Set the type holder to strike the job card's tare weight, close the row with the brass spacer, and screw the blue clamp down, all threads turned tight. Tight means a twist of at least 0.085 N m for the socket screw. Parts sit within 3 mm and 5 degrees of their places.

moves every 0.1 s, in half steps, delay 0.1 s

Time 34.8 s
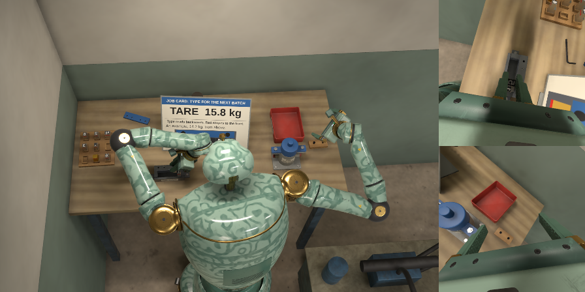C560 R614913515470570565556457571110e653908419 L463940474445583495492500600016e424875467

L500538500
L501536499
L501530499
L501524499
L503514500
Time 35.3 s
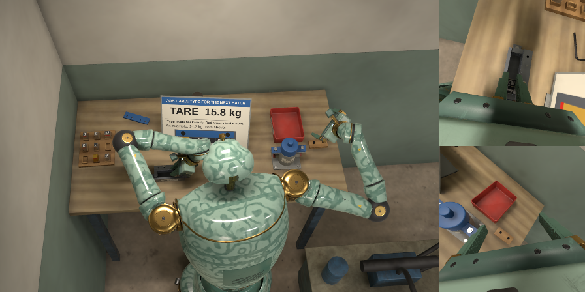C560 R614913515470570565556457571110e653908419 L463950474444583496493500600016e425882470

L504504501
L503500500
hold
hold
L503500500500500497510
L503500500500500497507
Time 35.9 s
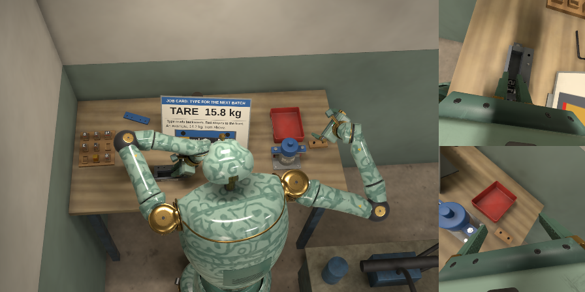C560 R614913515470570565556457571110e653908419 L464951475444583496492500600020e426883471

L500500500500500500500
L499498499
hold
hold
hold
L494470500
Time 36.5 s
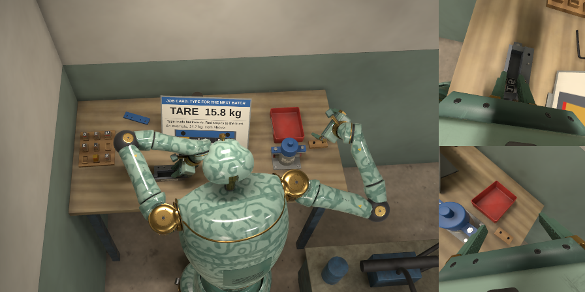C560 R614913515470570565556457571110e653908419 L464951475444583496492500600023e426883471

L483446506
L451452519
L420476530
L403492536
L400496539
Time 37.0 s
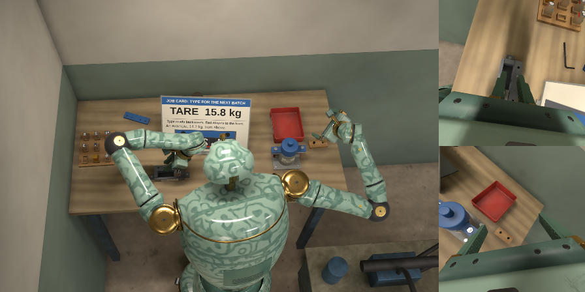C560 R614913515470570565556457571110e653908419 L454942478445583496492500600023e417875463

L401496537
L401498537501498501500
L398498537
L397498539
L400498539
